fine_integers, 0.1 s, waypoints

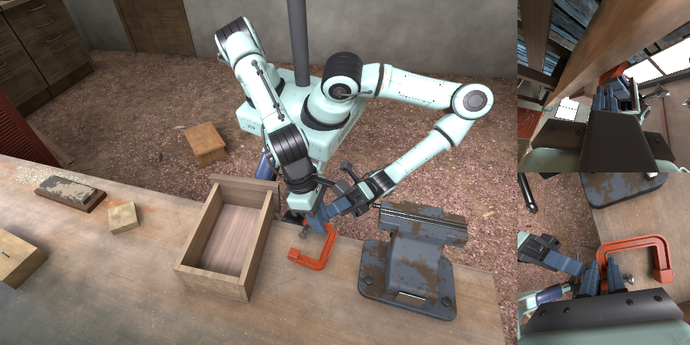R 306 319 18, -6 33 -94, 98 19 1, 17. L 251 312 -6, 93 -26 25, -10 47 88, 4. Camera 672 487 589, -52 -48 -71, -61 79 -9
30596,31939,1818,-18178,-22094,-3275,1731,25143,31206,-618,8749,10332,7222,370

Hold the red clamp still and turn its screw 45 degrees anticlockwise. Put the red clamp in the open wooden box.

30594,31939,1822,-18203,-21957,-3345,0,25263,30513,-1513,5716,10607,5577,29
